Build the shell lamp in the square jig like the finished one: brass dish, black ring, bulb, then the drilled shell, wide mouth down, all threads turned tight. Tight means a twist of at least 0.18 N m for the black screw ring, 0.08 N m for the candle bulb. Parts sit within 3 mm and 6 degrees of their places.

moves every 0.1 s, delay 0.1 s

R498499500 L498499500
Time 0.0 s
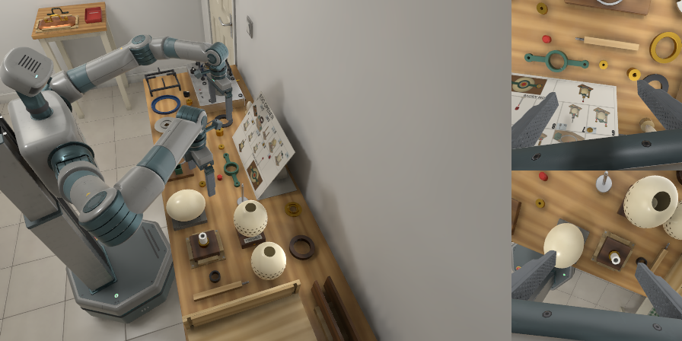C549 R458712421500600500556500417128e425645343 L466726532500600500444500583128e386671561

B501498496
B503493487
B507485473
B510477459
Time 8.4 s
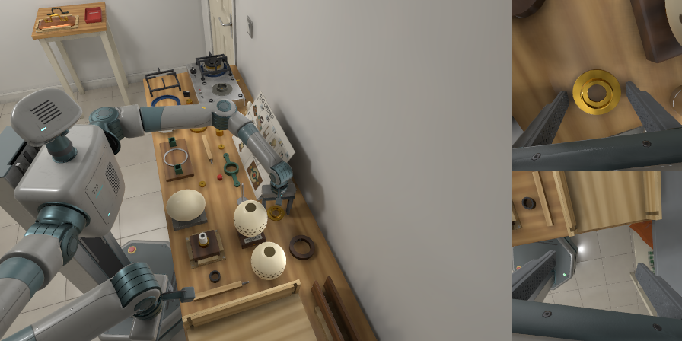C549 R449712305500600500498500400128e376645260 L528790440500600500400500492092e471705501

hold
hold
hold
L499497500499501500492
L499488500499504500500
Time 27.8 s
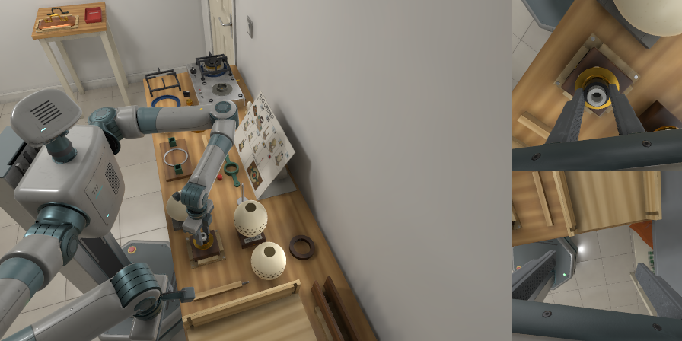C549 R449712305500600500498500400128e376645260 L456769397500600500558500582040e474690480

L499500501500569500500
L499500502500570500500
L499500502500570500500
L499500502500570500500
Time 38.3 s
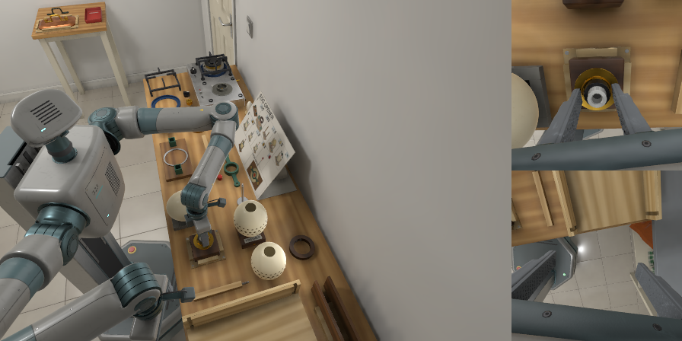C549 R449712305500600500498500400128e376645260 L456770398499600500560501420049e474691480

L499500501500434499500e500498499
L499499501500453500500
hold
L499499501500493500500
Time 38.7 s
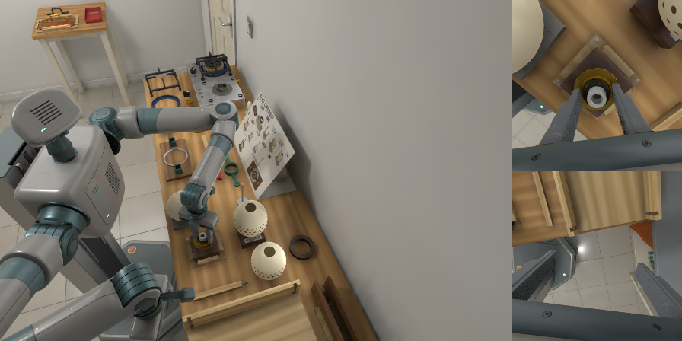C549 R449712305500600500498500400128e376645260 L456770398500600500597500476049e474691480

hold
hold
L499500501500505500485
L499500501500513500500
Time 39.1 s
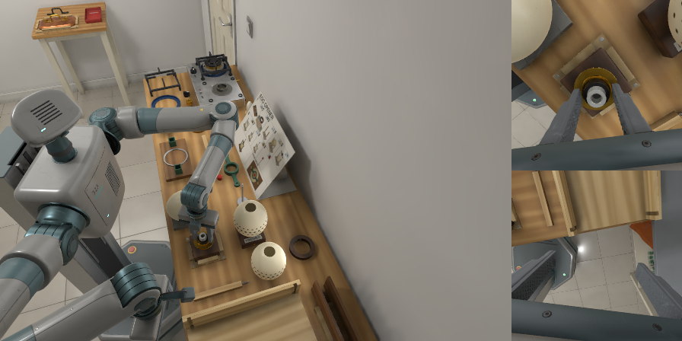C549 R449712305500600500498500400128e376645260 L456770398500600500598500479049e474691480

L499500501500532500500
L499500501500550500500
L499500501500563500500
L499500501500568500493
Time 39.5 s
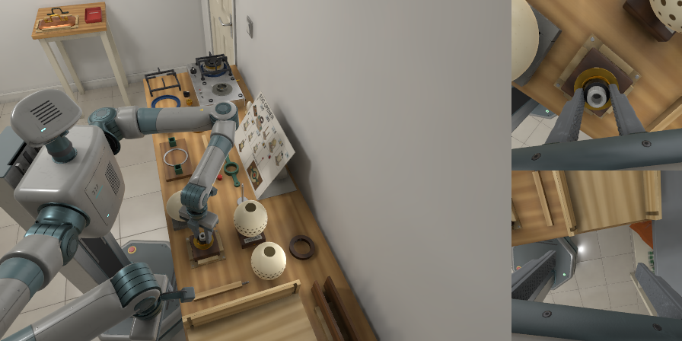C549 R449712305500600500498500400128e376645260 L456770398500600500582500442040e474692480

L499500501500569500500e500500498
L499500501500570500500
L499501501500570500500
L499501501500570500500
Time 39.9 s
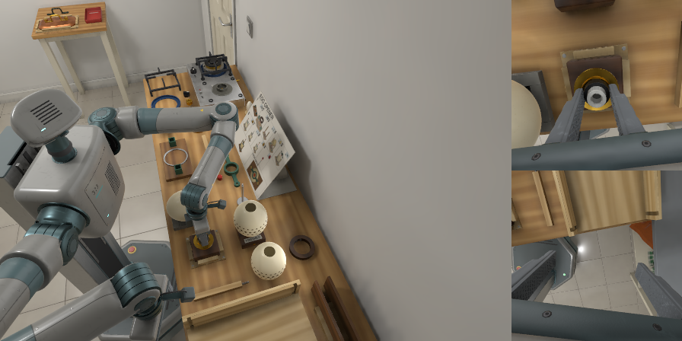C549 R449712305500600500498500400128e376645260 L456770398500600500514500401040e474692480

L499501501500569500500
L499501501500569500500e500500499
L499501501500570500500
L499501501500570500500
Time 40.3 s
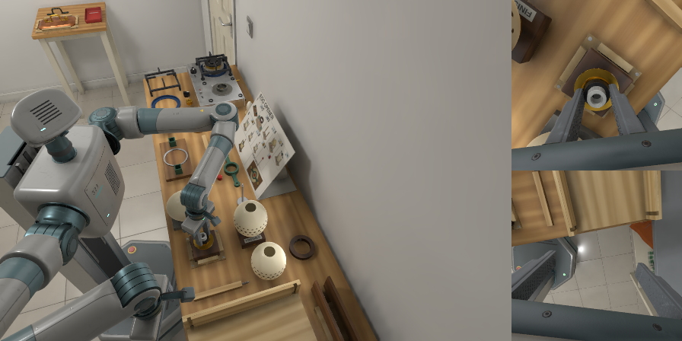C549 R449712305500600500498500400128e376645260 L456770398500600500436500423040e474692480

L499501501500570500500
L499501501500566500500
L499501501500547500500
L499501501500525500500
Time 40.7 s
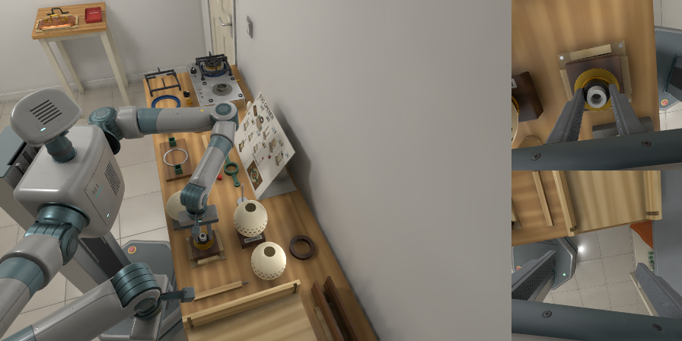C549 R449712305500600500498500400128e376645260 L456770398500600500400500492040e474692480

hold
hold
hold
L499500501500501500512
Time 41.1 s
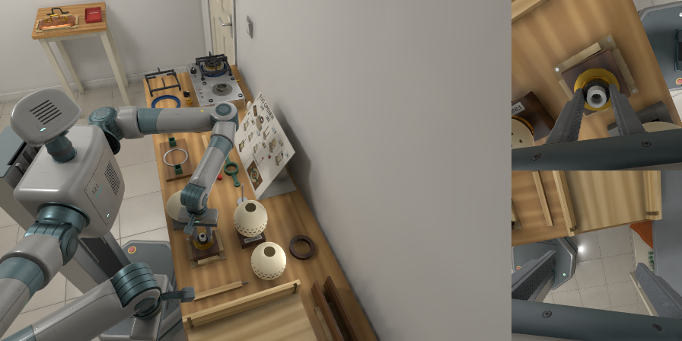C549 R449712305500600500498500400128e376645260 L456770398500600500400500504040e474693480

hold
hold
hold
L499497501
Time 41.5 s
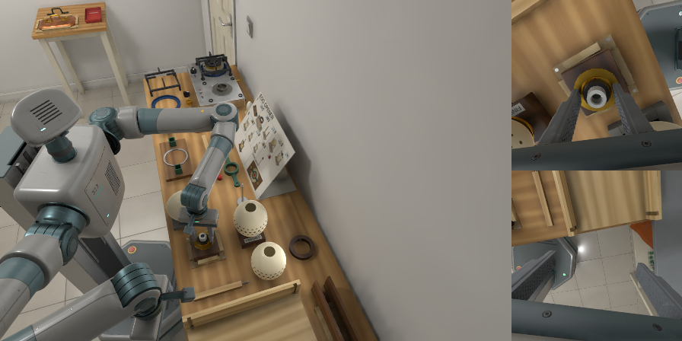C549 R449712305500600500498500400128e376645260 L456771398500600500400500505052e474693480

L499488501
L500477501500499500500e499482501
L500460504500492500500
L501450509500482500500
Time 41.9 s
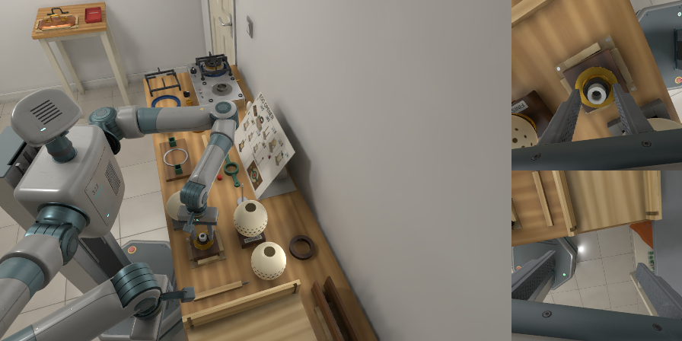C549 R449712305500600500498500400128e376645260 L456764398500600500400500503052e474688480

L502450523500471500500
L505459538500463500500
L507475554500459500500
L507490564500458500500e484488564
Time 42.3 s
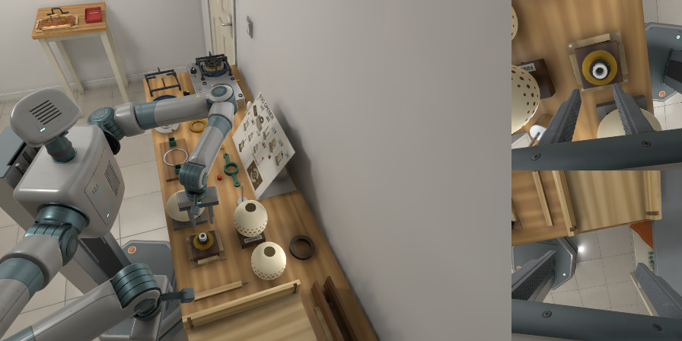C549 R449712305500600500498500400128e376645260 L458749411500600500409500459052e471678492

L505499568500458500500
L504503569501457500500
L503503569501457500500
L502503569501457500500
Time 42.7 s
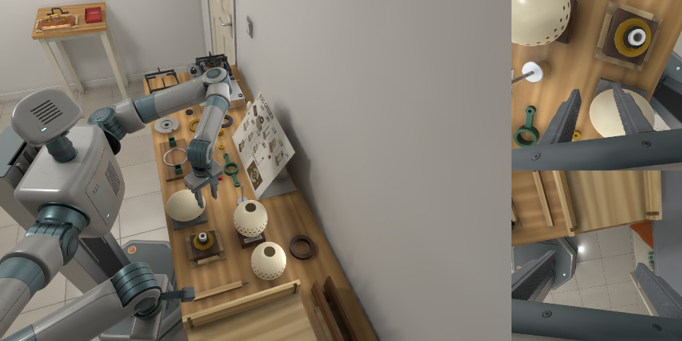C549 R449712305500600500498500400128e376646260 L460750434500600500441500419052e463676516

L500503570500458500500e463502567
L499503570500458500500
L499503570500457500500
L499503569501457501500
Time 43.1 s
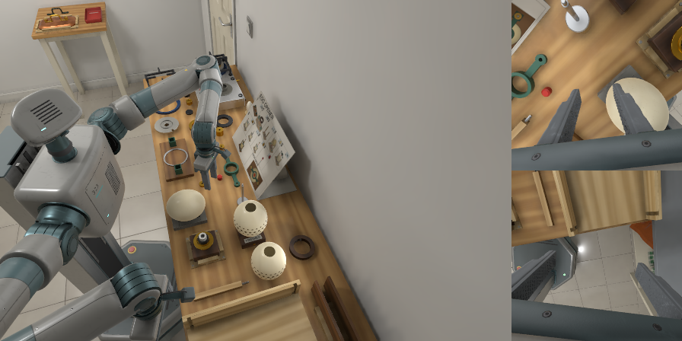C549 R449712305500600500498500400128e376646260 L460751455500600499482499402052e449678540

L499503569501457501500
L498503569501458500500
L498503569501458500500e443509548
L499503569501458500500
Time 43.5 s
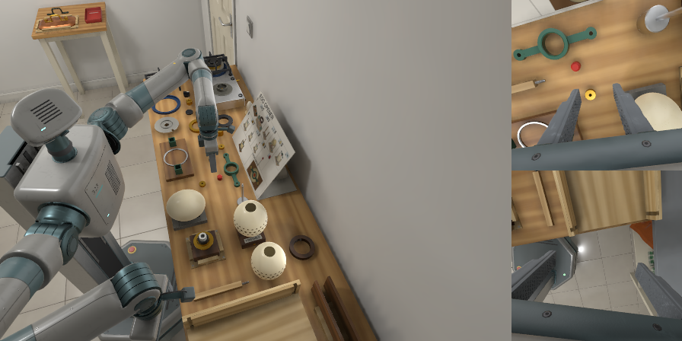C549 R449712305500600500498500400128e376646260 L460752479500600500532500405052e430682559

L500503569501457500500
L501503569501457500500
L501503569501457500500
L502503569501458500500
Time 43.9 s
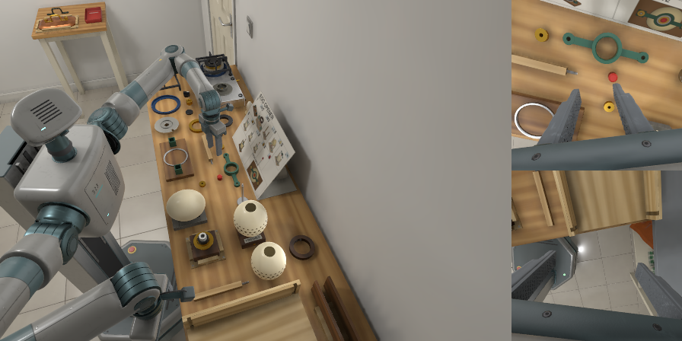C549 R449712305500600500498500400128e376646260 L460754503499600499575500434052e410687571

L504503568501458500500
L506503568501458500500
L508503568501457500500
L509503568501457500500
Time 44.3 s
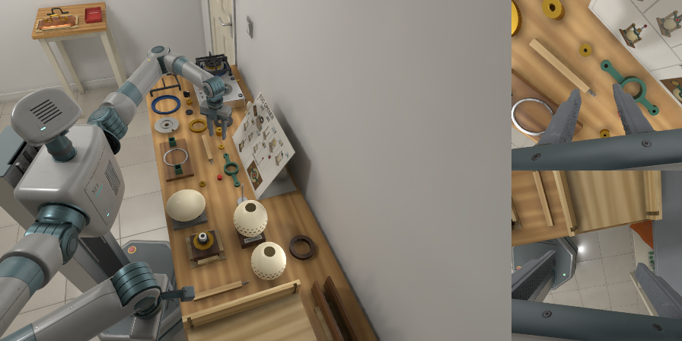C549 R449712305500600500498500400128e376645260 L462755526499600499598501479052e394692577

L511503567501458499500
L514503567501458499500
L517503566501458499500
L520503565501457500500e500499499
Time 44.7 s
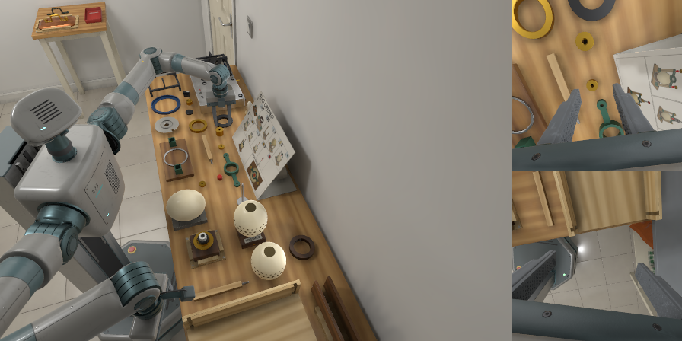C549 R449712305500600500498500400128e377645260 L466756550500600499596501530052e387694579

L523503563501458500500e507497498
L527502562501458500500e517494496
L530502561501458500500e522495495
L533502560502457499500e531492492
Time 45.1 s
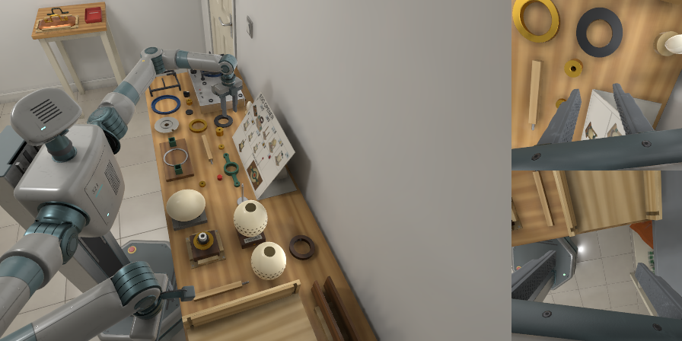C549 R449712305500600500498500400128e377645260 L475758572499600498569502572052e390693578

L536502558502457499500e537494490
L538502556502458499500e545493486
L539503552501458500500e553494481
L539505547502459500500
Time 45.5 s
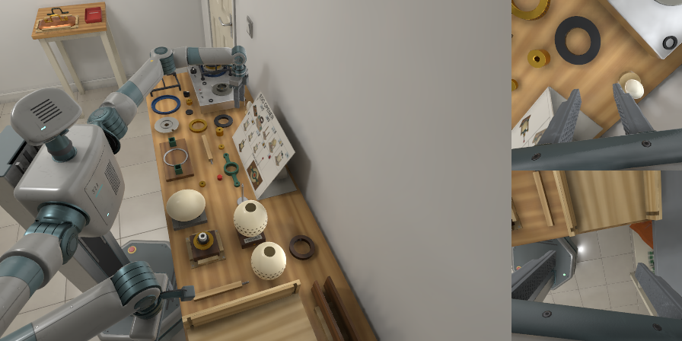C549 R449712305500600500498500400128e377645260 L488760594499600498518502598052e404691574

L534507536502463499500
L526509525502470499500
L515507513502481499500
hold
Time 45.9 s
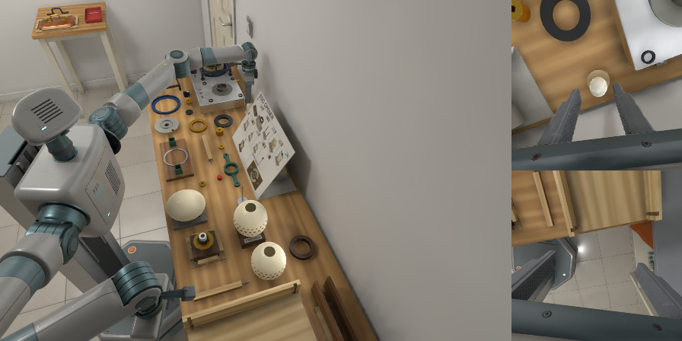C549 R449712305500600500498500400128e376645260 L496763603500600499486501599052e419692567

hold
hold
hold
hold
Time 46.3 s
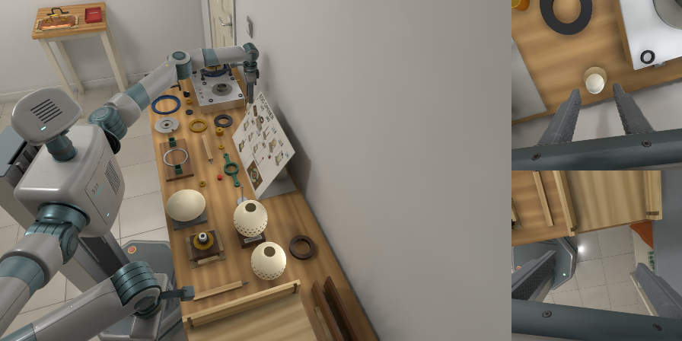C549 R449712305500600500498500400128e376645260 L497763603500600500484500599052e419692567

hold
L500498499
L500498498
hold
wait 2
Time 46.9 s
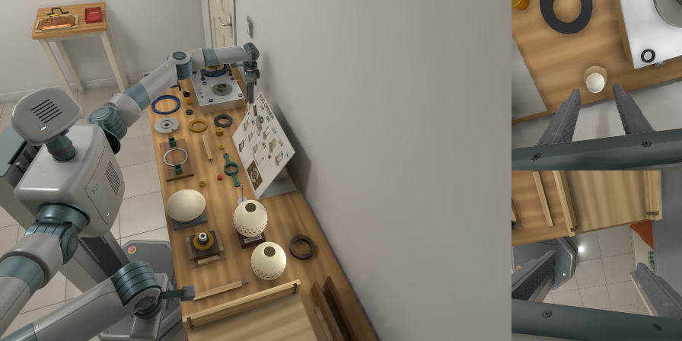C549 R449712305500600500498500400128e376645260 L497763602500600500484500599052e420692567

hold
L498509499
L498520498
L497532498
L498536499
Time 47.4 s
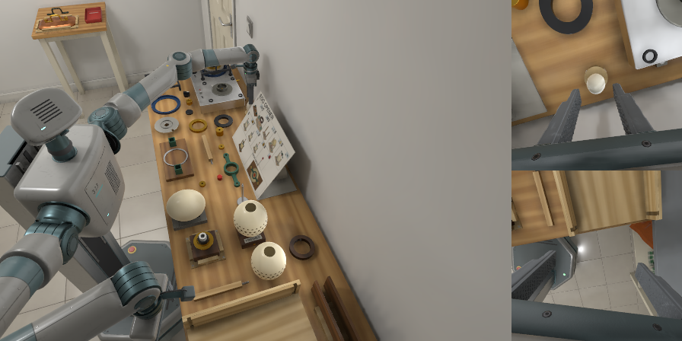C549 R449712305500600500498500400128e376645260 L497767602500600500484500599052e420694567

L499533499
L499525499
L499514499
hold
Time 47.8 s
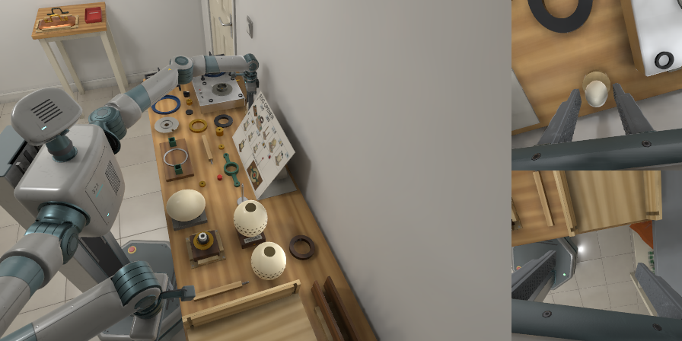C549 R449712305500600500498500400128e376645260 L497778602500600500484500599052e420698567

hold
hold
hold
L499499500500500500478
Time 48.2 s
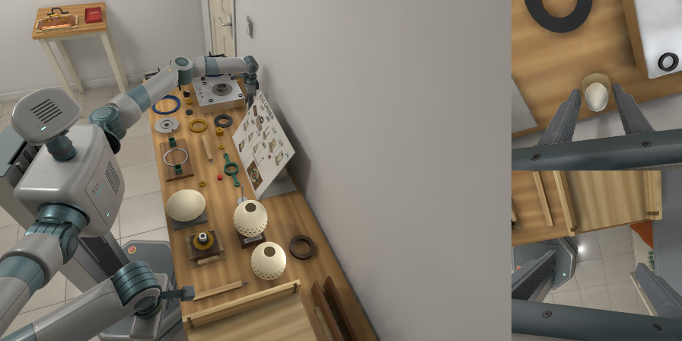C549 R449712305500600500498500400128e376645260 L497779602500600500484500599052e420699567

hold
hold
L499499499
L499493499500499500500
Re501499501 L499482498500498500500e501490500
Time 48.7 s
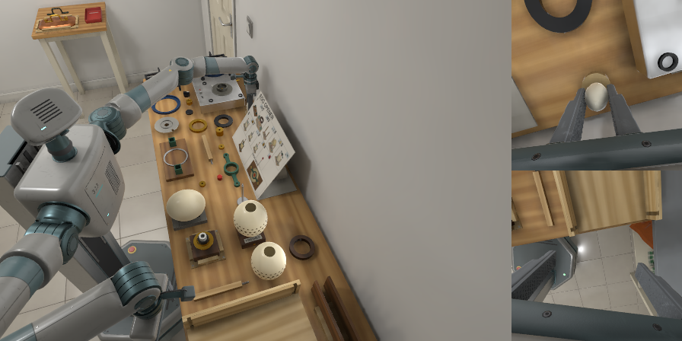C549 R449712305500600500498500400128e376645260 L497779602500600500484500599034e420699567

L497467495500496500500
L492452489500495500500
L486445479499495500500
L479445467499496500500
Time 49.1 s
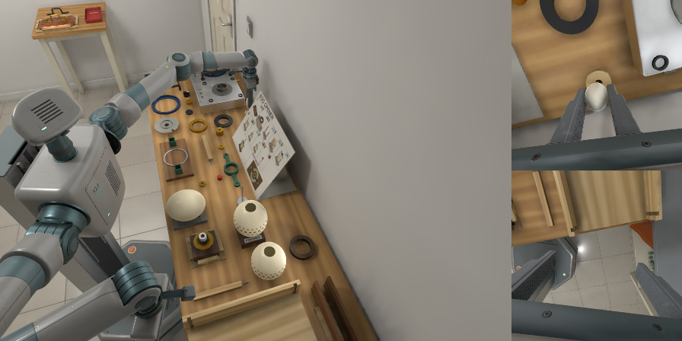C549 R449712305500600500498500400128e376645260 L495765599500600500479500598034e415692569

L474453456499496500500
L471461448500495500500
L470469442499495501500
L471475439499495501500e475497508
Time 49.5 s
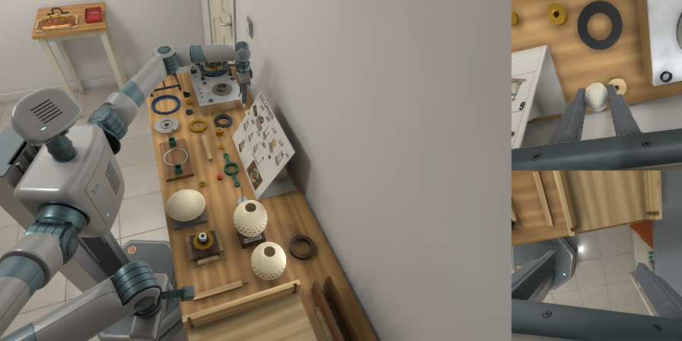C549 R449712305500600500498500400128e376645260 L485750580501600501473500596034e401690575

L472480436498495501500e480497506
L474483434499495501500
L475486432499495501500
L477489431499496501500
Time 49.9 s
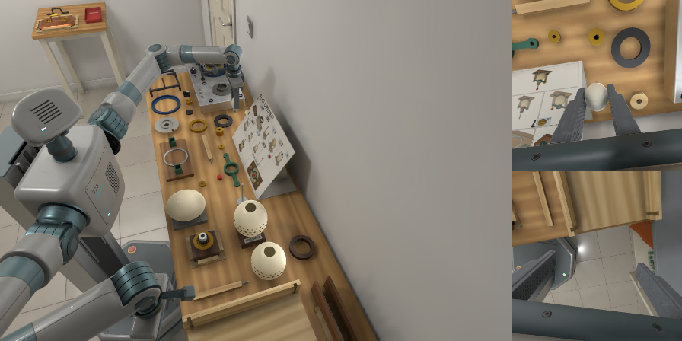C549 R449712305500600500498500400128e376645260 L478745561501600501468499595034e394689577

L480492430498496501500
L481494430498495501500
L483495429499495501500e516491495
L485496429499495500500e522488492
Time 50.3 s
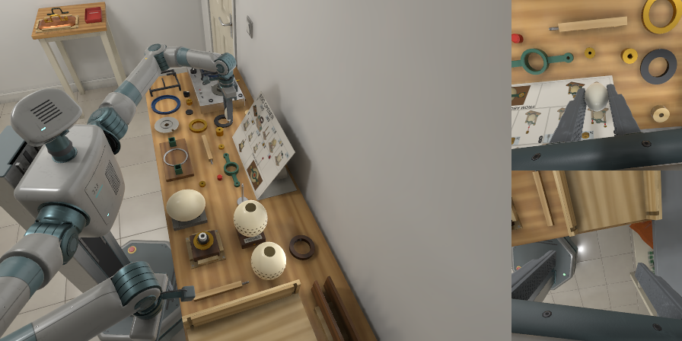C549 R449712305500600500498500400128e377645260 L471742538501600501462500593034e397688576

L487496428499495500500e528485489
L488498428499495501500
L489499427499495501500
L490500427499496501500
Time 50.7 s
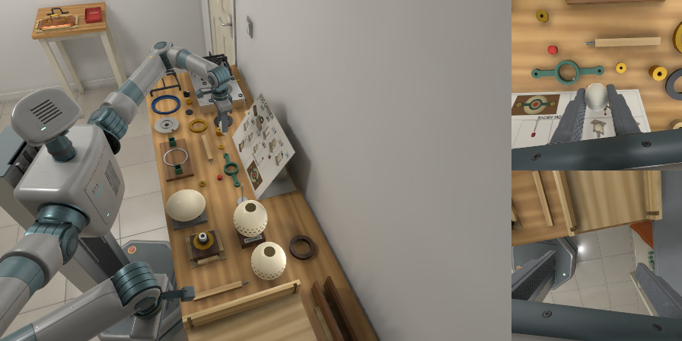C549 R449712305500600500498500400128e376645260 L468741514501600501457499590034e407683572

L491501427498496500500e546481474
L492501427498496500500
L493502427498495500500
L493502427499495501500
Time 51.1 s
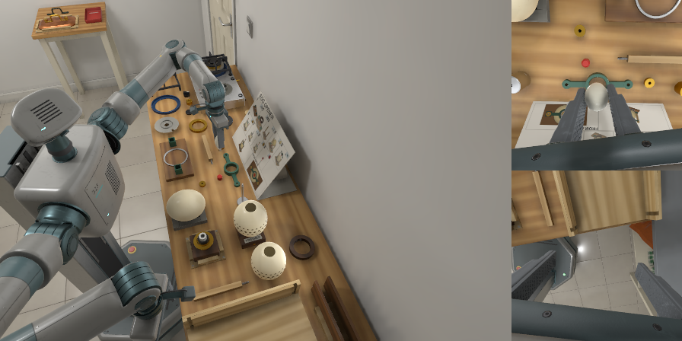C549 R449712305500600500498500400128e376645260 L465742489501600501452500588034e423676563

L494503427499495501500
L494504428499495501500e554483449
L494504428499495500500
L494504428499495500500
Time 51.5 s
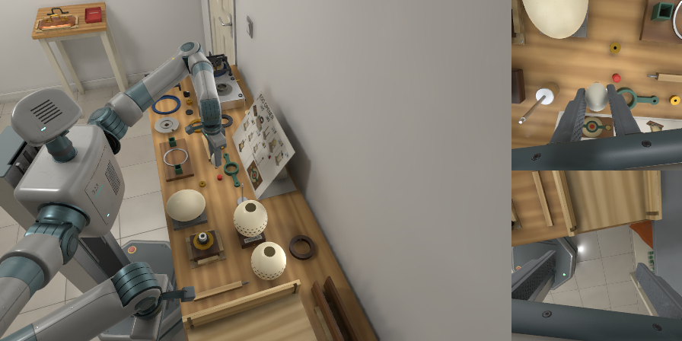C549 R449712305500600500498500400128e376645260 L464743462500600501446499584034e442670546

L493504428499496500500
L494505429499496500500
L493505430499495500500e537490433
L492506430499495500500
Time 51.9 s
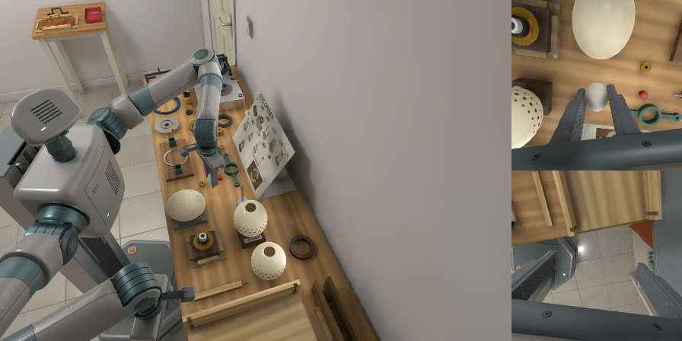C549 R449712305500600500498500400128e376645260 L462745440500600501442499582034e457667523

L491505430499495499500
L490505430499495499500
L490506432499495499500
L490508435499495500500
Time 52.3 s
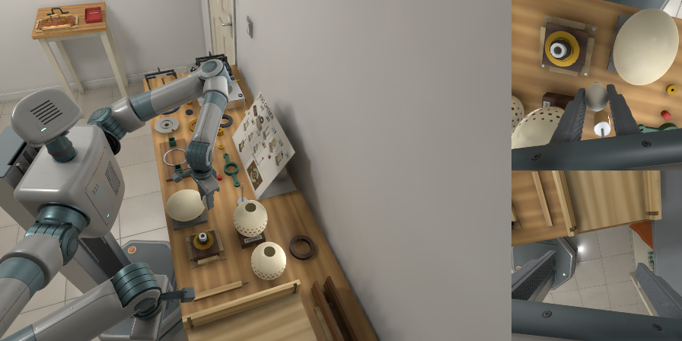C549 R449712305500600500498500400128e376645260 L459747413500600501437499577034e466664498

L490510444499496500500
L491511457499496500500
L493510473499496500500
L496506487
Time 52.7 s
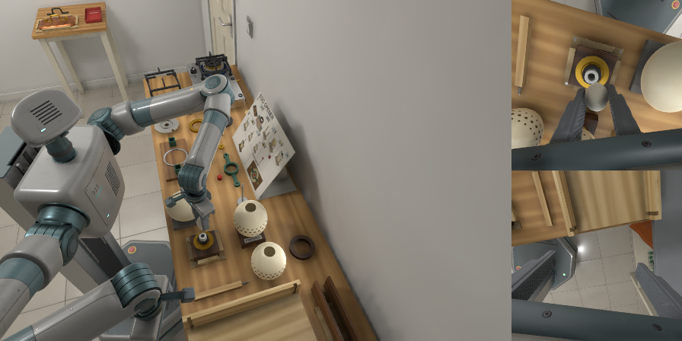C549 R449712305500600500498500400128e376645260 L457751399500600501433499575034e470666480

hold
hold
hold
hold
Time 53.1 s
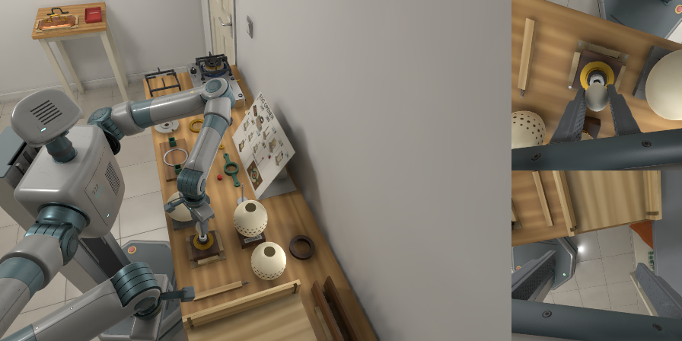C549 R449712305500600500498500400128e376645260 L456752397500600500432500574034e470667479

hold
hold
L499499503
hold
hold
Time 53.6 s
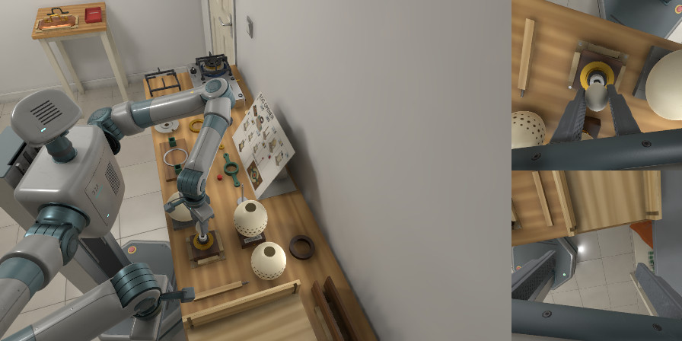C549 R449712305500600500498500400128e376645260 L456752398500600500432500574034e470667480

hold
hold
L498502501
L498505500
L498508500
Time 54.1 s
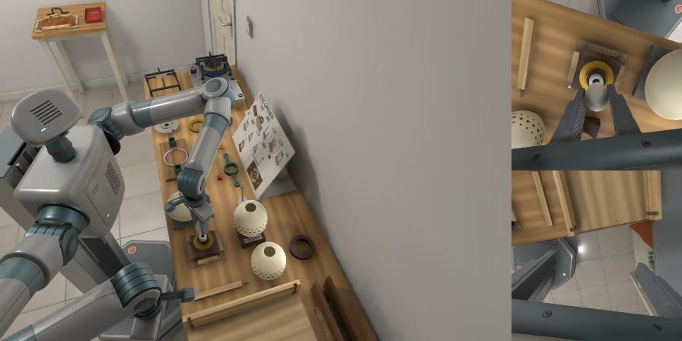C549 R449712305500600500498500400128e376645260 L456753398500600500432500574034e470667480

L499509500
L499510501499500499500e501504499
L499509501499503499500
L499506502499522499500
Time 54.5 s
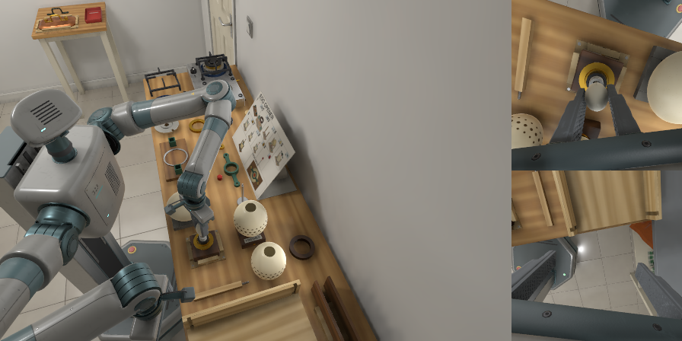C549 R449712305500600500498500400128e376645260 L456756398500600500433500574034e471669479

L499502501500542500500
L498502502500559500500
L498502502500564500500
L498502502500566500500e503513501
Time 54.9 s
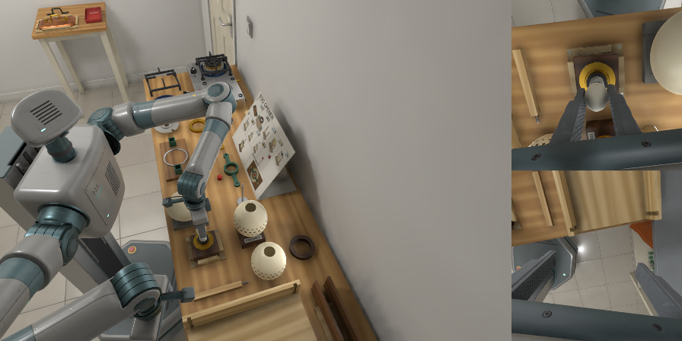C549 R449712305500600500498500400128e376645260 L456756397501600499484501599034e472673480

L498501502501566500500
L498501502501567500500
L498501503501567500500
L498501503501566500500
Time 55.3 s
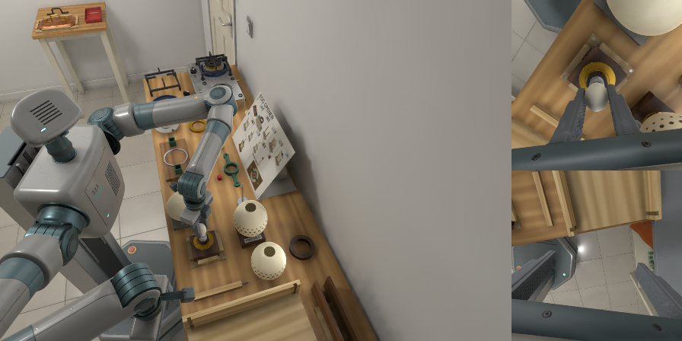C549 R449712305500600500498500400128e376645260 L456756397500600499566501575034e472676481

L498501503501566500500e502510499
L498501503501566500500
L498501503501566500500
L498501503501566500500
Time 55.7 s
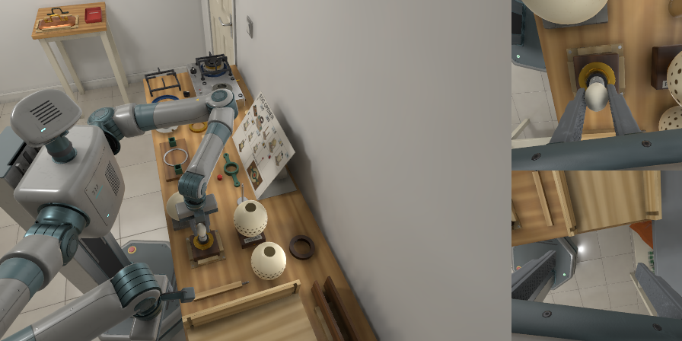C549 R449712305500600500498500400128e376645260 L456756397499600499600501508034e473680481

L499501503501566500500
L499501503500567499500e501509498
L499501503500567499500
L499501503500566500500
